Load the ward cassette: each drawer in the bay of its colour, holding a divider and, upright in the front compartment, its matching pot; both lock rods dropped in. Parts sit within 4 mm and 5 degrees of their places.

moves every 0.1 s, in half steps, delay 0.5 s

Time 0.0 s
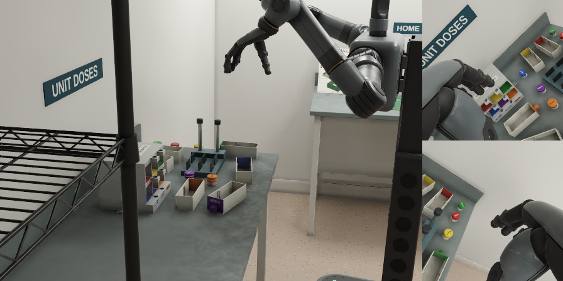C518 R536594786500600501407500536096t517487622i529606624m506607625r482607621e603558855 L528577673499600500593501464096t517513622i529394623m506393625r482393621e609592637

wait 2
Lr501511501
Lr504542495
Lr505563468
Lr504552450
Lr501525456
hold
Lr500501493
Lr500499495
hold
Rr501490501
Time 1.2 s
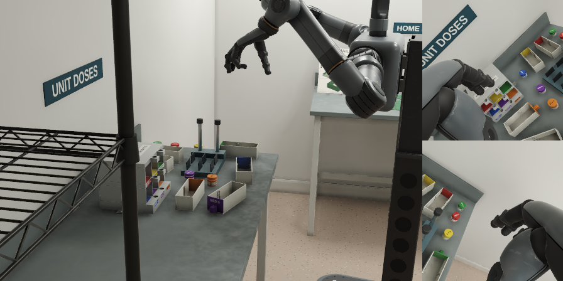C518 R536594786500600501407500536096t517487622i529606624m506607625r482607621e603558855 L528577673499600500593501464096t517513622i529394623m506393625r487456592e609592637

Rr504458495
Rr505437468
Rr504448448
Rr501476454
Rr500496476
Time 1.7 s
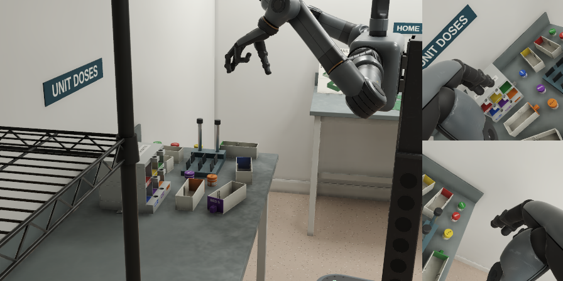C518 R536594786500600501407500536096t517487622i529606624m506607625r482607621e603558855 L528577673499600500593501464096t517513622i529394623m506393625r487460567e609592637

Rr500500492
hold
R500496500 L500496500
R500486500e500486500 L500486500e500486500
R500472500e500472500 L500472500e500472500
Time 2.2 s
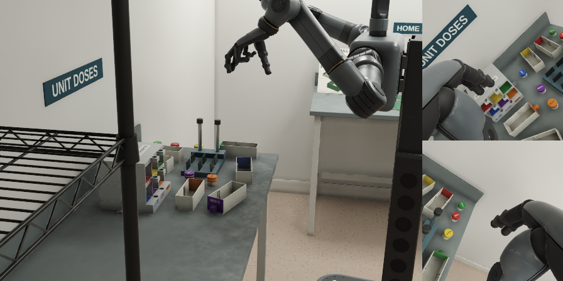C518 R536594786500600501407500536096t517487622i529606624m506607625r487540575e603558855 L528577673499600500593501464096t517513622i529394623m506393625r487460567e609592637

R502460500e500462500 L502460500e500462500
R502452500e500456500 L502452500e498456500
R502446500e500452498 L502446500e496450501
R500452500e500454500 L500452500e498454500
R500458500e500456500 L500458500e500458500
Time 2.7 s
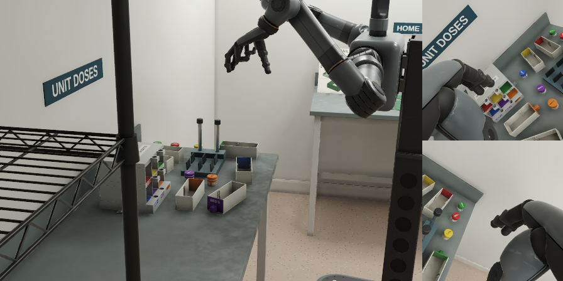C518 R536593786501600501407500536096t517487622i529606624m506607625r487540567e603557855 L528576673500600500593501464096t517513622i529394623m506393625r487460567e609590637

R500458500e500456500 L500456500e500456500
R500456500e500456500 L500456500e500456500
R500458502e500458500 L502458500e502458500
R500458502e500458500 L502458502e500458500
R500460500e500458500 L500458502e500458500
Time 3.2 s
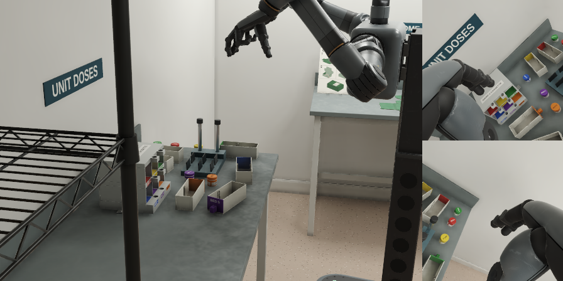C518 R536580786500600501407500536096t517487622i529606624m506607625r487540567e603545855 L528563673499600500593501464096t517513622i529394623m506393625r487460567e608578637

R500458500e500458500 L500458500e500458500
R500458500e500458500 L500460500e502458500
R500460500e500460500 L500460500e502460500
R502468500e500464502 L500466500e504464501
R502478500e500472502 L502478500e504474499
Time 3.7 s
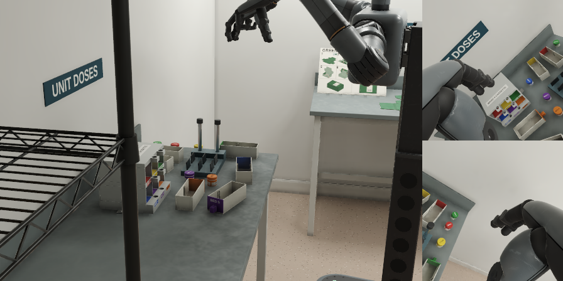C518 R536569787500600501407500536096t517487622i529606624m506607625r487540567e603533855 L528552673499600500593501464096t517513622i529394623m506393625r487460567e608567637

hold
hold
hold
L498498500
hold
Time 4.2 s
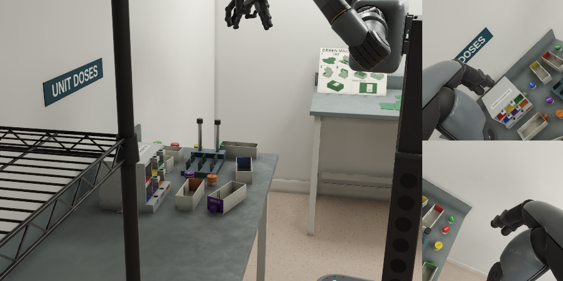C518 R536558786500600501407500536096t517487622i529606624m506607625r487540567e603522855 L528541673499600500593501464096t517513622i529394623m506393625r487460567e609556637

hold
B500500505
B500500513
B500500524
R499500496 L501500496 B500500533
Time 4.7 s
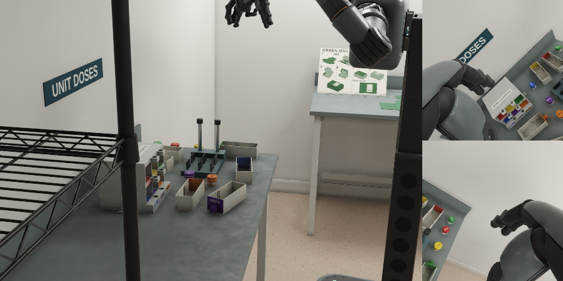C518 R536557786500600501407500536096t517487622i529606624m506607625r487540567e603521855 L528540673499600500593501464096t517513622i529394623m506393625r487460567e609555637

B500500542
L503500495 B500500549
B500500556
R503498499 B500500561
B500500567
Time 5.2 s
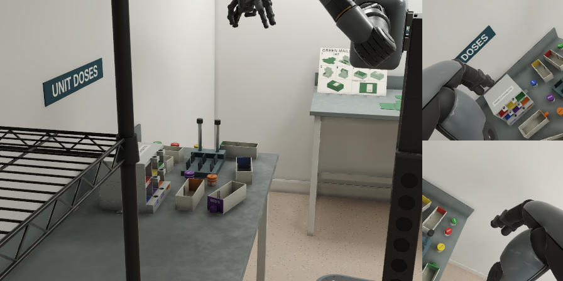C518 R535557783500600500406500533096t517487622i529606624m506607625r487540567e599521853 L530540670499600500594501467096t517513622i529394623m506393625r487460567e613554635

B500500572
L501500498 B500500577
L502500497 B500500581
R501500498 B500500584
B500500584
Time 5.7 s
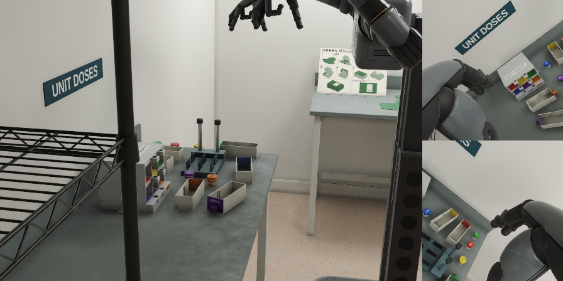C518 R532557758500600501401500515096t517487622i529606624m506607625r487540567e582521840 L549540646499600500599501485096t517513622i529394623m506393625r487460567e636555629

B500500584
B500500584
B500500582
R501498502 B500500579
B500500576
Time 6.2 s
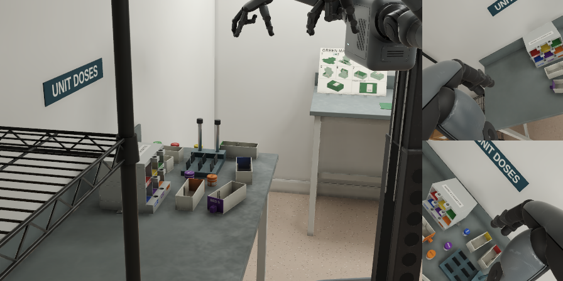C518 R535557722500600501401500486096t517487622i529606624m506607625r487540567e560521814 L583540619499600500599501514096t517513622i529394623m506393625r487460567e672555627

B500500571
B500500565
R499500503 L499498503 B500500558
R497500503 L497498503 B500500552
B500500544
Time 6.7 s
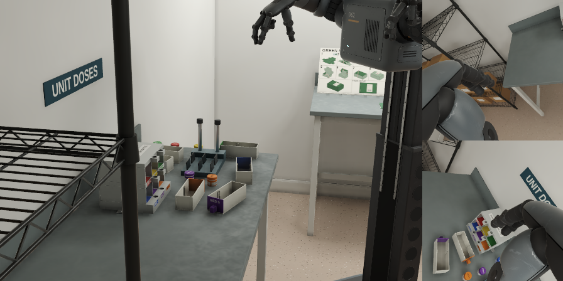C518 R551557686500600501410500457096t517487622i529606624m506607625r487540567e547521782 L628540603499600500590501543096t517513622i529394623m506393625r487460567e710555637

B500500536
B500500526
R497500503 L496500501 B500500518
L494500502 B500500509
B503500503
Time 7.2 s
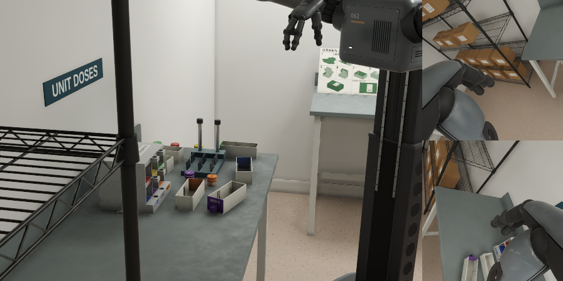C518 R568557664500600501421500438096t517487622i529606624m506607625r487540567e543521755 L661540599499600500579501561096t517513622i529394623m506393625r487460567e735555652

B510500499
B521500499
B531500499
B540500499
B549500499
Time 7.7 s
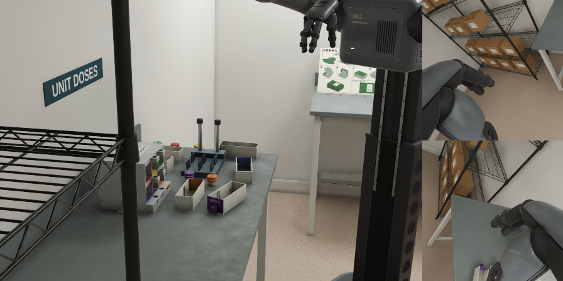C518 R578557655499600501428500430096t517487622i529606624m506607625r487540567e543521744 L678540601499600500572501570096t517513622i529394623m506393625r487460567e744555659

B555500500
B561500500
B564500500
B566500500
B567500500
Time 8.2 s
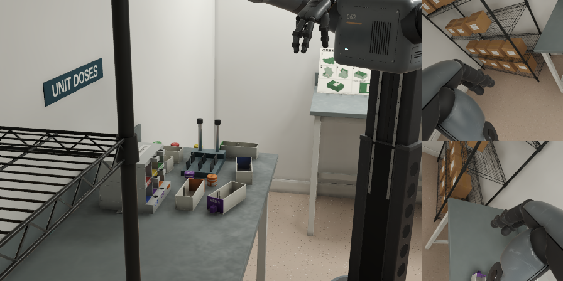C518 R572557649499600500428500430096t517487622i529606624m506607625r487540567e534521736 L671540595499600499572501570096t517513622i529394623m506393625r487460567e735555650

B565500500
B562500500
L502498501 B557500500
B551500500
B543500500
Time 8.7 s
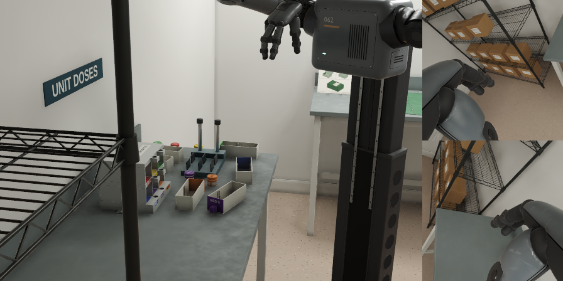C518 R545557624500600501428500430096t517487622i529606624m506607625r487540567e511521713 L645540569499600500572501569096t517513622i529394623m506393625r487460567e712555627

B534500500
B524500500
B514500500
B505500499
B500500493
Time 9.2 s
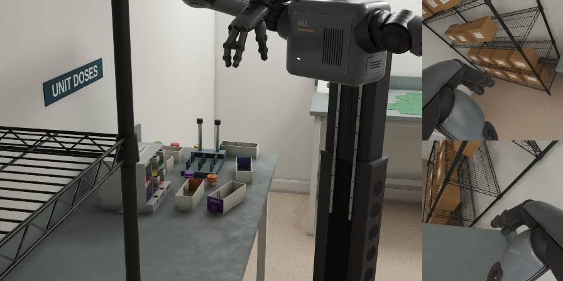C518 R522558601500600501428501430096t517487622i529606623m506607625r487540567e488521691 L621540546500600500572500569096t517513622i529394623m506393625r487460567e689554605

B499500483
B500500471
R492502500 L492500500 B500500461
B500500452
R492502501 L491500499 B500500445
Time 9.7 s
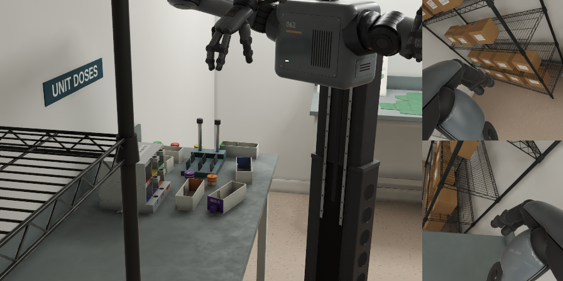C518 R513558593500600501428501430096t517487622i529606623m506607625r487540567e480521683 L612540538500600500572500569096t517513622i529394623m506393625r487460567e680554597

L497498503 B500500438
B500500432
B500500427
B500500422
R497500502 L496500500 B500500420
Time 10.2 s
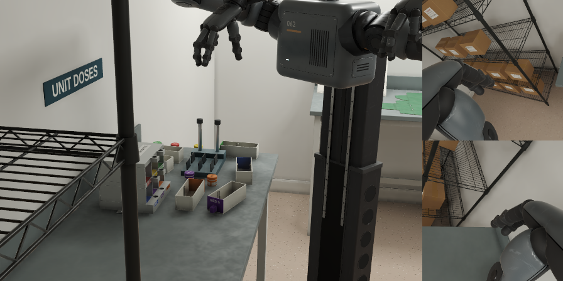C518 R506557602499600501422500437096t517487622i529606623m506607625r487540567e479521696 L600540538499600500578501563096t517513622i529394623m506393625r487460567e670555588

B500500417
L498500501 B500500417
B500500418
B500500421
B500500424
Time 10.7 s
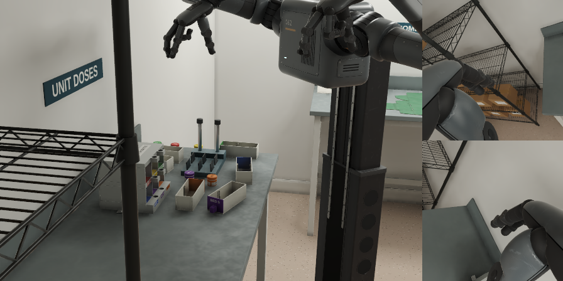C518 R484557630500600501408500461096t517487622i529606623m506607625r487540567e484521725 L557540543499600500592501539096t517513622i529394623m506393625r487460567e641554573

B500500429
B500500435
B500500443
R501500498 L503500499 B500500451
B500500460
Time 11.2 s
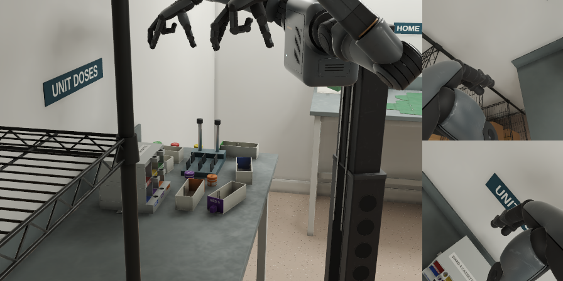C518 R470557666500600501401500490096t517487622i529606623m506607625r487540567e499521757 L514540561499600500600501510096t517513622i529394623m506393625r487460567e603554565

L503498497 B500500469
B500500479
R501500496 L501500496 B500500489
R501500496 L501502496
hold
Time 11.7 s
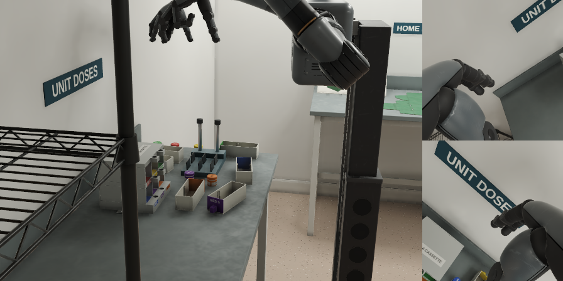C518 R468557696500600501401500513096t517487622i529606623m506607625r487540567e517521778 L486540584500600500599500487096t517513622i529394623m506393625r487460567e574554567

hold
hold
hold
hold
hold
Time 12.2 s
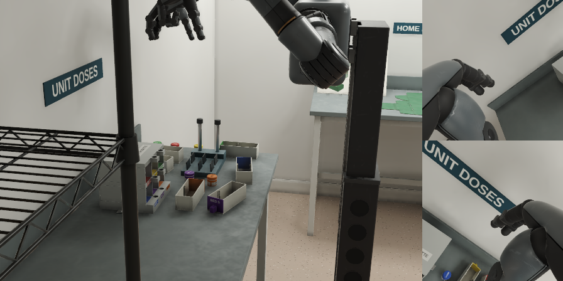C518 R469557705500600500402500520096t517487622i529606623m506607625r487540567e523521783 L479540592499600500598501480096t517513622i529394623m506393625r487460567e565554568

hold
hold
E492503
E468510
E435519
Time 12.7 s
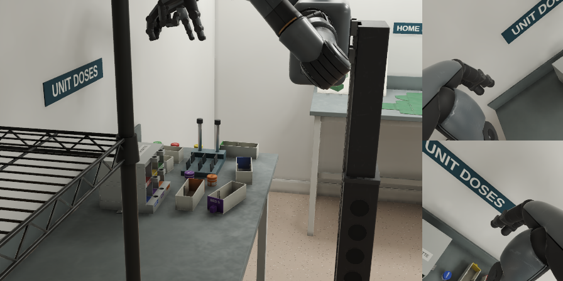C518 R469557704500600501402500520096t517487622i529606623m506607625r487540567e523521783 L479540591499600500598501480096t517513622i529394623m506393625r487460567e565555568

E403529
E386534
E387534
E407528
E442518
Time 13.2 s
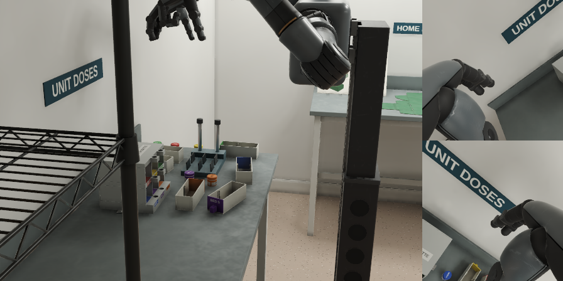C518 R469557704500600501402500520096t517487622i529606623m506607625r487540567e523521783 L479540591499600500598501480096t517513622i529394623m506393625r487460567e565555568

hold
hold
hold
hold
hold
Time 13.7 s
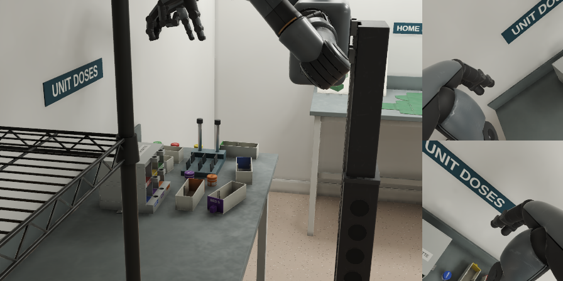C518 R469557704500600501402500520096t517487622i529606623m506607625r487540567e523521783 L479540591499600500598501480096t517513622i529394623m506393625r487460567e565555568

hold
R511494503500506500500t500503501i500498501m500497500
R526492502500512500500t500508502i499492501m500492500
R543502503500518500500t500512502i499489501m500488500
R556520505500524500500t500511501i499488500m500488500
R563542507500532500500t500511500i499489500m500488500e505480496
R563562507500536500500t500509500i499488500m500488500e506464487
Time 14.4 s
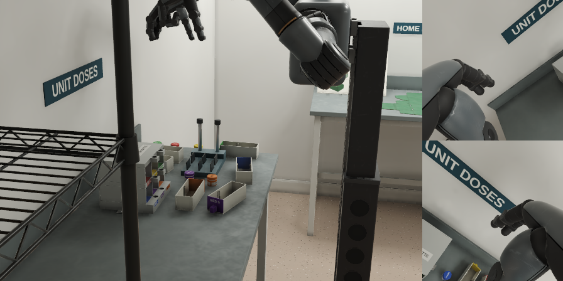C518 R469557704500600501402500520096t517487622i529606623m506607625r487540567e523521783 L479540591499600500598501480096t517513622i529394623m506393625r487460567e565555568

R554576505502536499500t500510500i499488500m500488500e501468477
R544586505501538497500t500510500i500495500m500495500e491482467
R535592503499538498500t500503500i500496500m500495500e486490458
R528594503500540500500t500502500e478510457
R526598502500540500500t500502500e474520454
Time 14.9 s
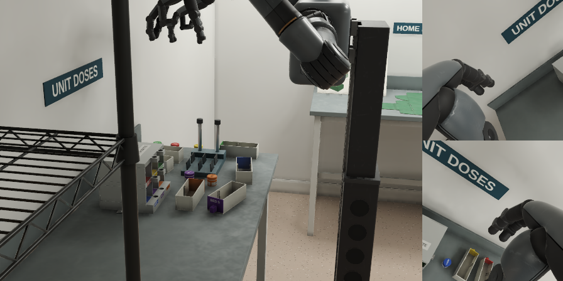C518 R480561705500600500408500539073t517501624i528591625m506592625r487540567e524518782 L479540591499600500598501480096t517513622i529394623m506393625r487460567e565555568

R521598501500538500500e475524449
R518598503500538500500i500498500m500498500e474538454
R515598501500540500500t500509499i500495500m500495499r500500498
R513600502499540498500t500501500i500499500m500499500r500501500
R511598501499538498500i500501500m500501500
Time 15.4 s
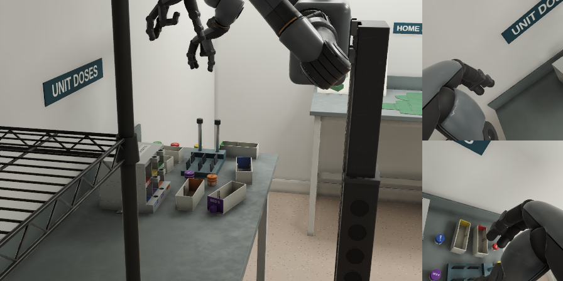C518 R492584706500600501427499568052t517511624i527580625m506580625r487540567e521514774 L479540591499600500598501480096t517513622i529394623m506393625r487460567e565555568

R511598501500538500500i500503500r500500501
R509600501501538502500
R509600501498538501500m500501500
R507600502498538501500
R505598503500538500500
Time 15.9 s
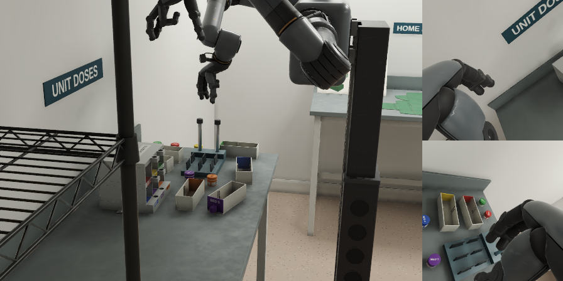C518 R497611707501600501456499590042t517518624i526576625m506576624r487540566e514526762 L479540591499600500598501480096t517513622i529394623m506393625r487460567e565555568

R504600501500538500500
R503600501500538500500
R503598501498538501500
R502588499498536501500e525578486
R503578501500530500500e527570485
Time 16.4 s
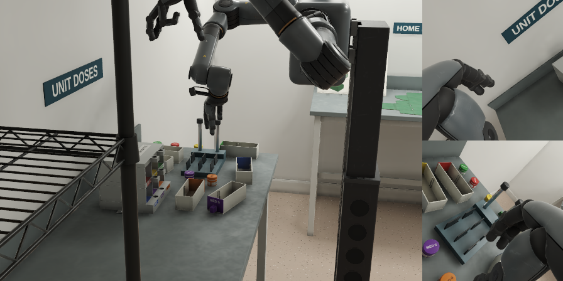C518 R499638707501600501490499600047t517515624i526579625m506579624r487540567e512547755 L479540591499600500598501480096t517513622i529394623m506393625r487460567e565555568

R501562502501520502500
R500544500499512503500
R500522500
hold
R500500500
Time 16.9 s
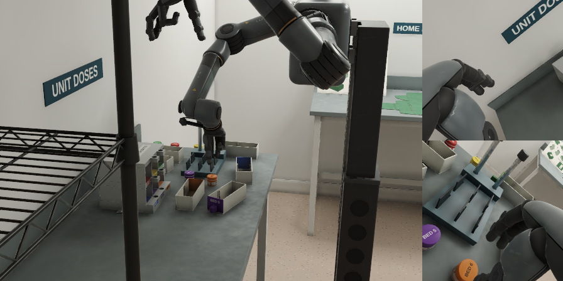C518 R500664707501600501525499597048t517515624i526579625m506579624r487540567e516568749 L479540591499600500598501480096t517513622i529394623m506393625r487460567e565555568

hold
R500502500
R502510499
R502522499
R502528499
R502524499
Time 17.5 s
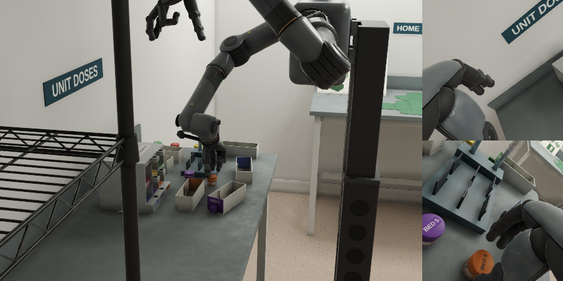C518 R500674707500600500536499593048t517515624i526579625m506579624r487540567e520576746 L479540591499600500598501480096t517513622i529394623m506393625r487460567e565555568

R502514499498500501500
hold
hold
hold
Rt500506500i500495500m500495500
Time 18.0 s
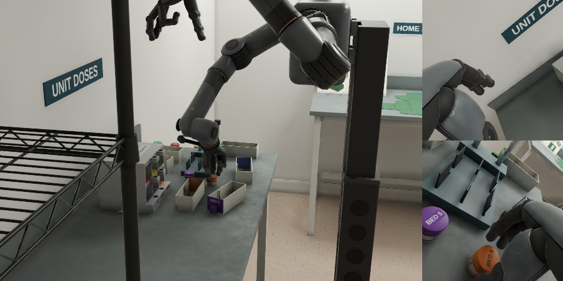C518 R500679707500600500536499593048t517515624i526579625m506579624r487540567e521578744 L479540591499600500598501480096t517513622i529394623m506393625r487460567e565555568

hold
Ri500495500m500495500
Rt500505500i499494500m500495500
Rt500505500m500495500
Rt500505500i499494500m500495500
Rt500500499i500499499m500495500
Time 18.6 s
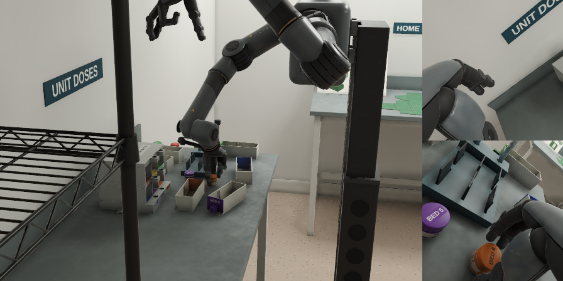C518 R500680707500600500536500593046t517516624i526578625m506578624r487540567e522579744 L479540591499600500598501480096t517513622i529394623m506393625r487460567e565555568

Rm500495500
Rt500505499i500497500m500500499
Rt500510499i500495500m500500499r500500498
Rt501512498m500499499r500500497
Rt501510498m500497499
